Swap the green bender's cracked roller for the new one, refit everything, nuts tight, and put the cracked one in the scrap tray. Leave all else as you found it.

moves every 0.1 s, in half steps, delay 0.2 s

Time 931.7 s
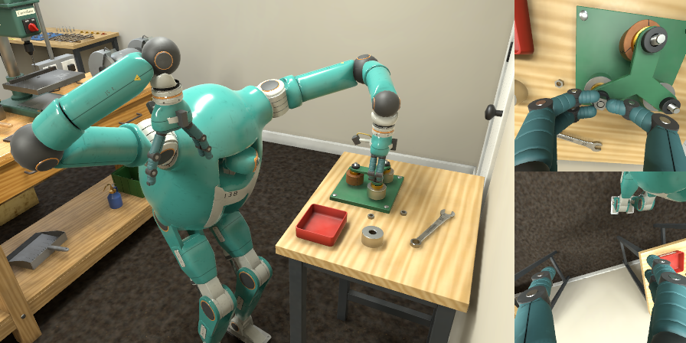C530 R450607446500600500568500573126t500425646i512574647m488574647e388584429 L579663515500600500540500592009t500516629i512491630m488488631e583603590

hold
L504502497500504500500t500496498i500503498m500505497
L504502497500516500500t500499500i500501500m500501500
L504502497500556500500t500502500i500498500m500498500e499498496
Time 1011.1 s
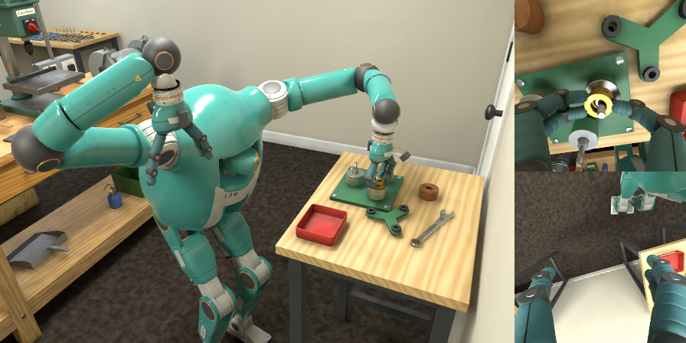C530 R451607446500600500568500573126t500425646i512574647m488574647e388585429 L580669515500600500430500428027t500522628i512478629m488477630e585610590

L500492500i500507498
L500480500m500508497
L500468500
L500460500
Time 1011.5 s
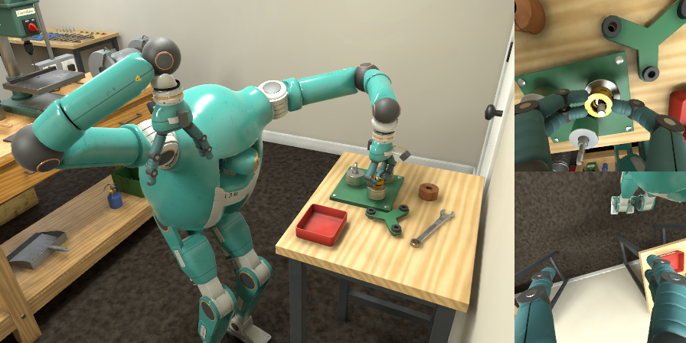C530 R451607446500600500568500573126t500425646i512574647m488574647e388585429 L580668515500600500430500428027t500522629i512478630m488477630e585610590

L497458505
L490466514
L481478530
L471492548
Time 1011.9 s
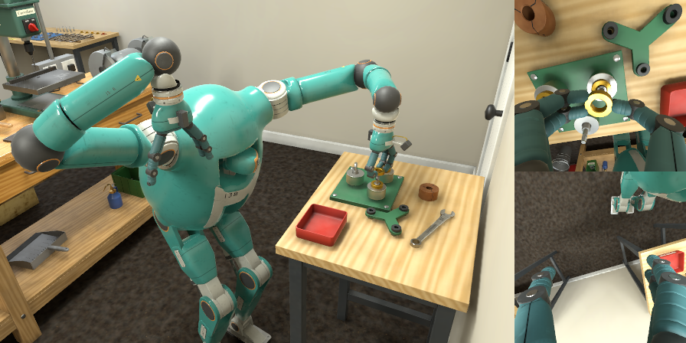C530 R451607446500600500568500573126t500425646i512574647m488574647e388585429 L580659516500600500430500428027t500522629i512478630m488477630e584607590

L463500564
L460502569
L465504562
L476504545
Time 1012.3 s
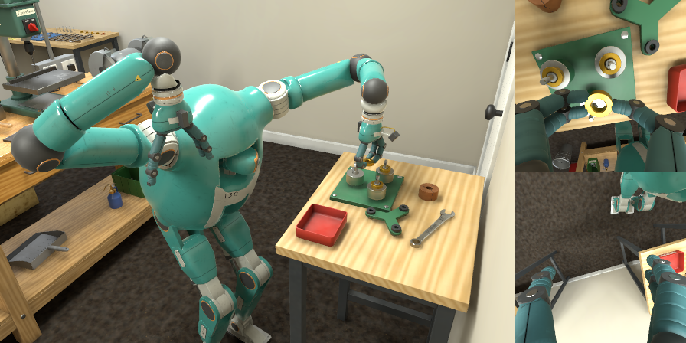C530 R451607446500600500568500573126t500425646i512574647m488574647e388585429 L573658527501600500430500428027t500522629i512478630m488477630e582605600

L485504527
L494508511
L498508502
L500504500
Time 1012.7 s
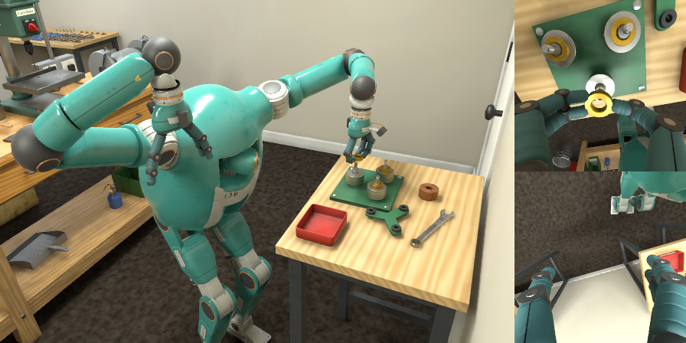C530 R451607446500600500568500573126t500425646i512574647m488574647e388585429 L568659536500600500430500428027t500522629i512478630m488477630e577602610

hold
hold
L499512496
L499524494e503500493
L499534496
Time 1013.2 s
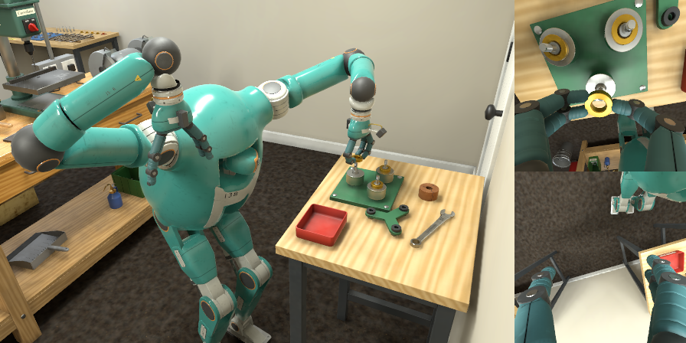C530 R451607446500600500568500573126t500425646i512574647m488574647e388585429 L568660536500600500430500428027t500522629i512478630m488477630e577602610

L500534498
L500528502
L500516500
L500512500
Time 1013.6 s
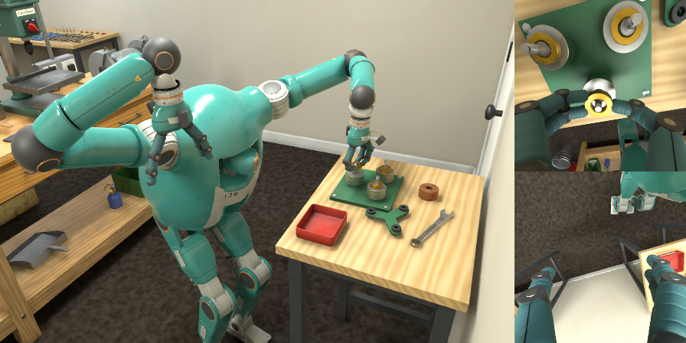C530 R451607446500600500568500573126t500425646i512574647m488574647e388585429 L568666535500600500430500428027t500522629i512478630m488477630e578604609

L500510500
L500512500
L500512500
L502510498
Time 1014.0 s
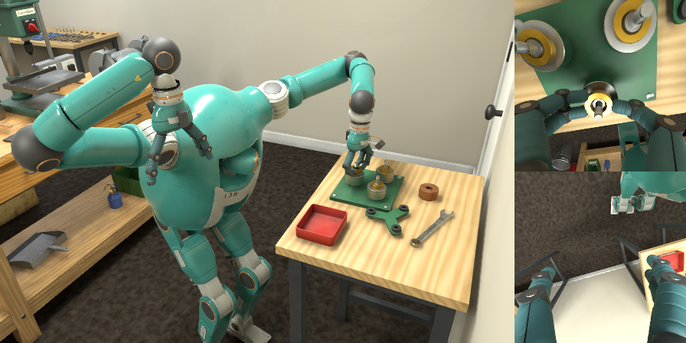C530 R451607446500600500568500573126t500425646i512574647m488574647e388585429 L568669535500600500430500428027t500522629i512478630m488478630e578604609

L502504498
hold
hold
Lt500496499i500503499m500504499
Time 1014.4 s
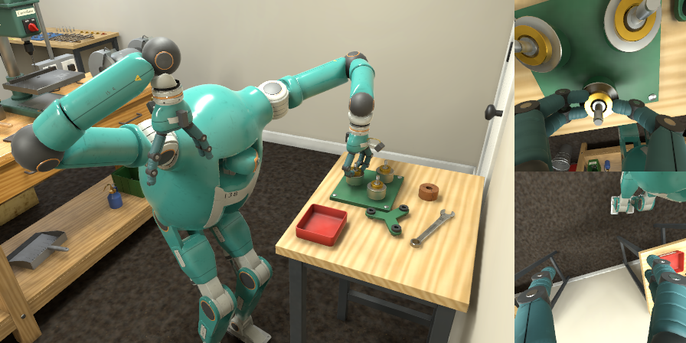C530 R451607447500600500568500573126t500425646i512574647m488574647e388585429 L568671535500600500430500428027t500522629i512478630m488478629e578605609

Lt500500499i500501500m500501500
Lt500502500i500499500m500499500
Lt500503500i500497500m500497500
Lt500504501i500496500m500496500
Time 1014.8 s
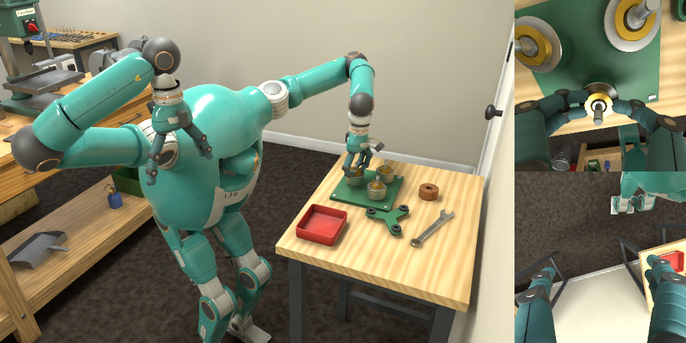C530 R451607446500600500568500573126t500425646i512574647m488574647e388585429 L568671535500600500430500428028t500523629i512478630m488477630e578605609

Lt500508501i500492500m500493500
Lm500493500
Lt500506500m500496500
Lt500504500
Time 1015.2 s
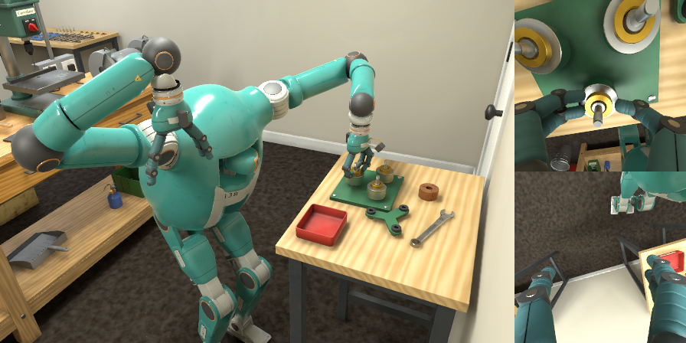C530 R451607446500600500568500573126t500425646i512574647m488574647e388585429 L568671535500600500430500428039t500529629i512472630m488472630e578605609

Lt500501500
L500494500
L500484500t500499500
L500476500
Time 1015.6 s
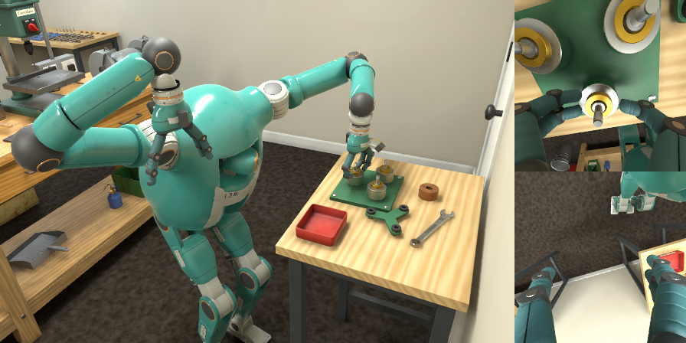C530 R451607446500600500568500573126t500425646i512574647m488574647e388585429 L568671535500600500430500428047t500533629i512469630m488469630e578605609

L500474500
L500480500
hold
hold
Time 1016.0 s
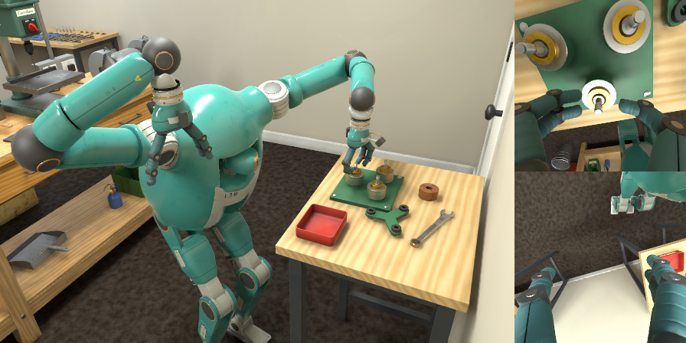C530 R451607446500600500568500573126t500425646i512574647m488574647e388585429 L568666535500600500430500428046t500532630i512469630m488469630e578604609

L500500500
hold
L500492500t500504506i500490512m500491512
L500478498t500513514i500487515m500487515
L502468491500506500500t500524515i500476514m500476514
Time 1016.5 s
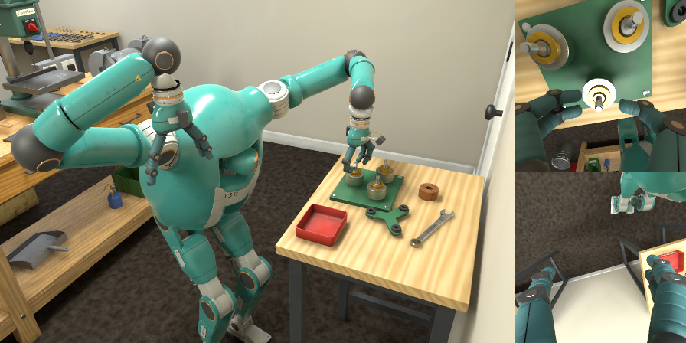C530 R451607446500600500568500573126t500425646i512574647m488574647e388585429 L568665535500600500430500428046t500532630i512469631m488469630e578604609

L503468483500514500500t500524509i500483506m500483506
L506478468500528500500t500516503i500486502m500486502
L511490451500542502500
L516500436500552502500
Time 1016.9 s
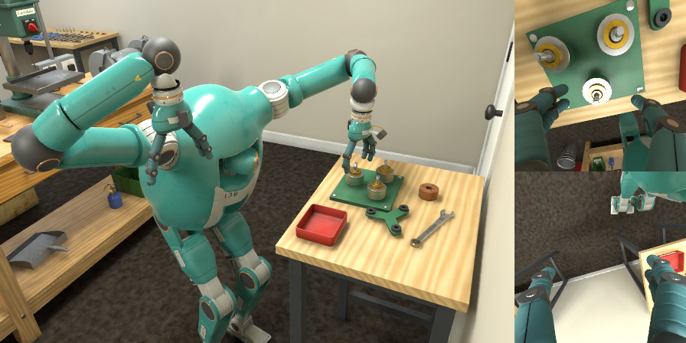C530 R451607446500600500568500573126t500425646i512574647m488574647e388585429 L569659533500600500425500434094t500557646i512445647m488446646e578603608

L518502425500560500500e522516422
L517502421498566500500e517512421
L517504419498568500500e513514420
L517514421500566500500e510518423
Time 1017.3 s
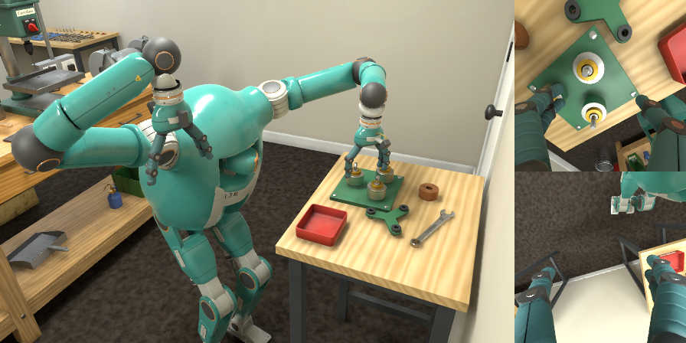C530 R451607446499600500568500573126t500425646i512574647m488574647e388585429 L572659518500600500405500469103t500561645i512441647m488441646e583606594

L518526423500566500500
L517538428498562500500
L514546436498554500500
L512540449498544500500
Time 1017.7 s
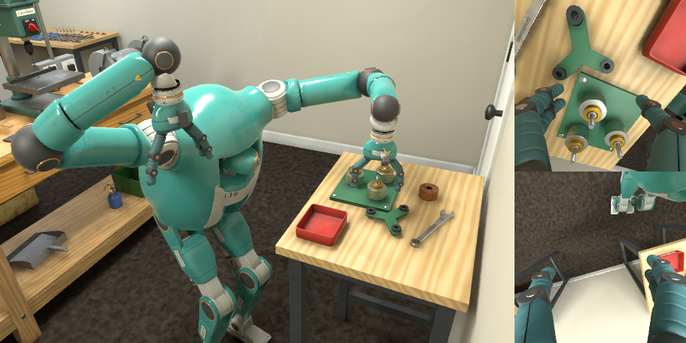C530 R451607446500600500568500573126t500425646i512574647m488574647e388584429 L576663501500600501402500519103t500561645i512441647m488441646e585610577

L509528464498532500500
L504516479500518498500
L500506492500508498500
hold
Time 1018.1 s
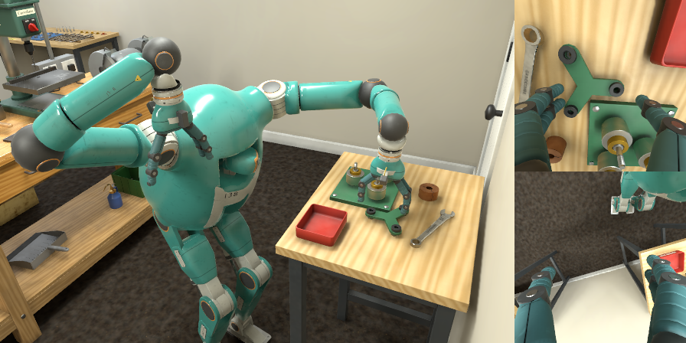C530 R451607446499600500568500573126t500425646i512574647m488574647e388584429 L578670491499600500411499546103t500561645i512441647m488441646e585616566

hold
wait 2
L500502500
L502512500
L502524500
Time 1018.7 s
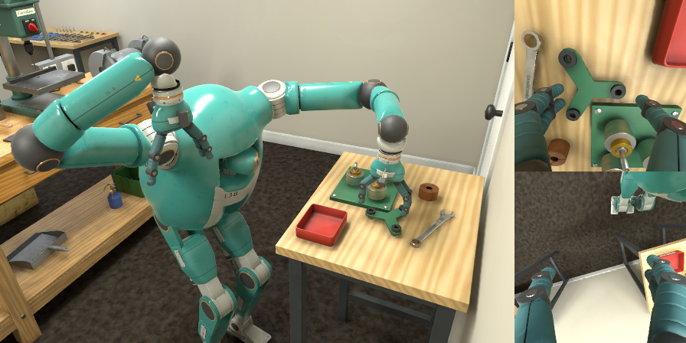C530 R451607446500600500568500573126t500425646i512574647m488574647e388584429 L578670490500600500412500548103t500561645i512441647m488441646e585616565

L502532500
L500534500
L500526500
L500516500
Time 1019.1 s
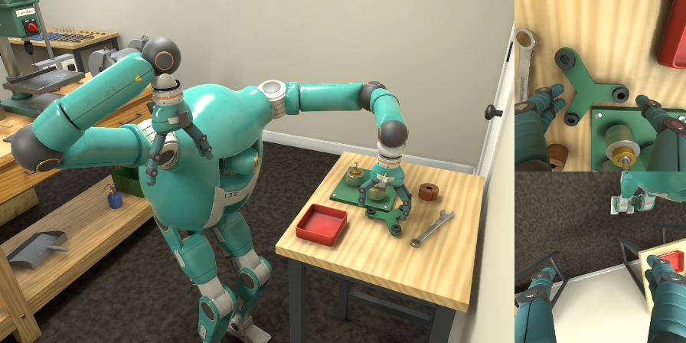C530 R451607446500600500568500573126t500425646i512574647m488574647e388584429 L578675490500600500412500548103t500561645i512441647m488441646e585618565

L500508500
hold
hold
Lt500493500i500504500m500505500
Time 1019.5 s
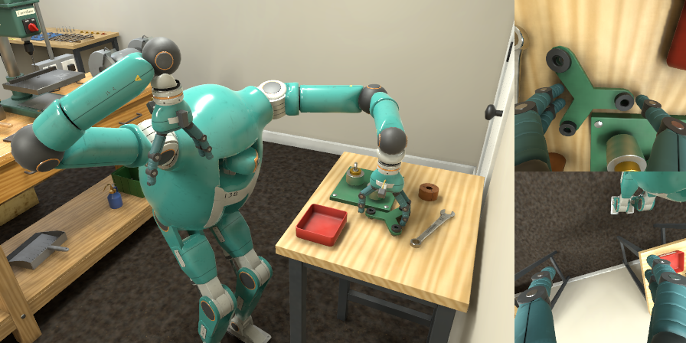C530 R451607446500600500568500573126t500425646i512574647m488574647e388585429 L578679490500600500412500548103t500561645i512441647m488441646e585620565

Lt500486500i500512500m500512500
L500500500i500512500m500513500
Lt500501500i500500501m500501500
Lt500493501i500505501m500505501
Lt500483501i500512501m500511501
Lt500477500i500517500m500516501
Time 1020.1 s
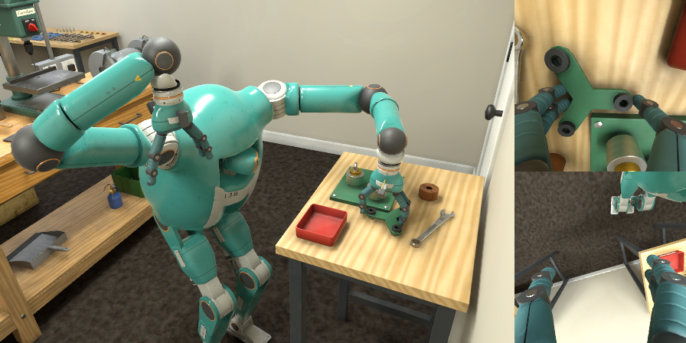C530 R451607446500600500568500573126t500425646i512574647m488574647e388584429 L578679490500600500412500548092t500555645i512445647m488447646e585620565

hold
Lt500476498i500520499m500519499
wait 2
L500488500
L498472502
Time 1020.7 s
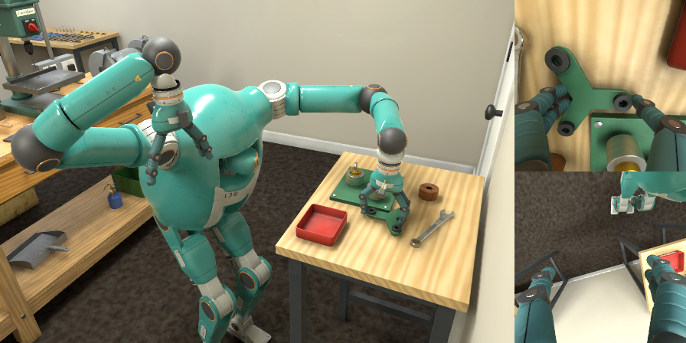C530 R451607446500600500568500573126t500425646i512574647m488574647e388584429 L578679490500600500412500548088t500553646i512447647m488449647e585620565

L498458513
L497448527
L497438545
L495432558
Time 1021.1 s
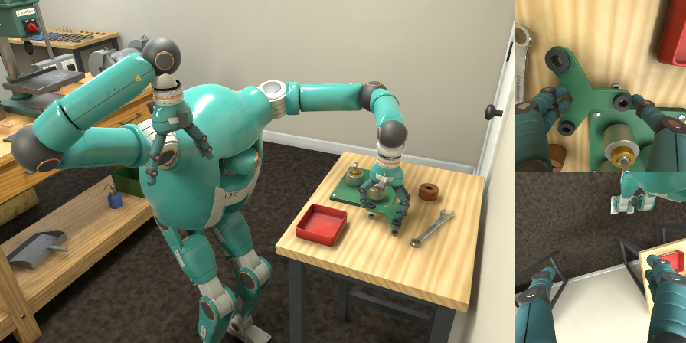C530 R451607446500600500568500573126t500425646i512574647m488574647e388585429 L578673492500600500412500548088t500553646i512448647m488449647e585618566

L495434568500502500500
L494438573
L493456581e491466581
L494474587
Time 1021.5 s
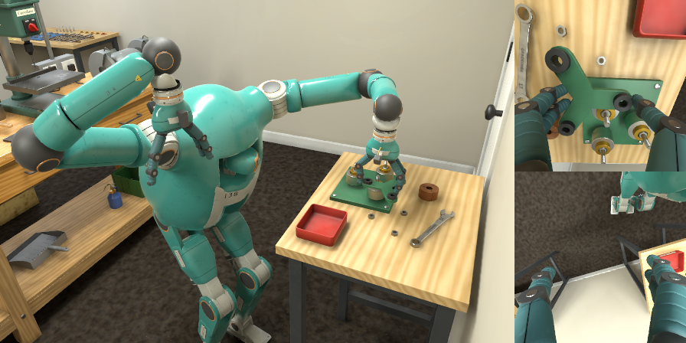C530 R451607446500600500568500573126t500425646i512574647m488574647e388584429 L577660505500600500413500549088t500553646i512448647m488449647e586611577

L494488587
L493494581500502500500
L494496562
L496496542
